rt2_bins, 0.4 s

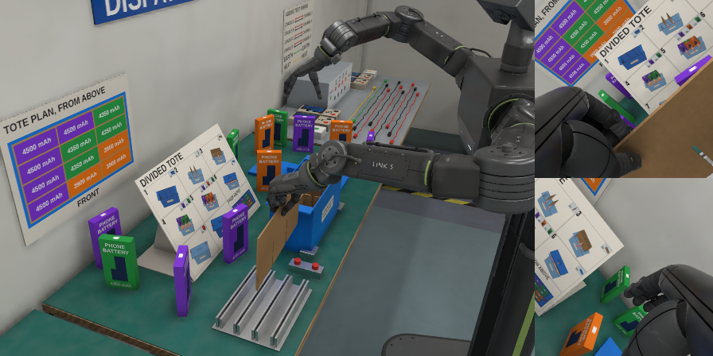R 561 -199 364, 0 0 -100, 100 0 0, 81, tips 13 -10 103, 18 89 104, 3 90 105, -11 90 102, -24 88 86. L 561 316 271, 16 -5 -99, -96 25 -16, 0, tips 13 -34 104, 20 -44 104, 5 -43 106, -8 -35 48, -17 -32 46. Base. Camera 462 1233 839, 12 -87 -47, -99 -15 2

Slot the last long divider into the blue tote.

0 128 128 128 128 128 128 0 128 128 128 128 128 128 128 128 128 128 128 128 128 128 128 114 56 148 128 128 128 255 128 128 128 128 128 128 128 128 128 128 128 128 128 128 128 128 128 128
